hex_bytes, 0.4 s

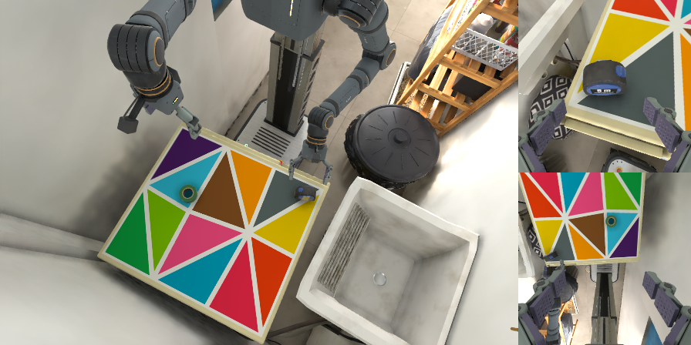R -178 615 336, 0 100 0, -86 0 51, 106. L 184 1046 344, -10 73 -67, -99 0 14, 106. Camera 1090, 1 94 34, 100 -1 0

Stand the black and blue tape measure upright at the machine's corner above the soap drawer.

7FB8047FE8008008000016337FA5AD800800800000
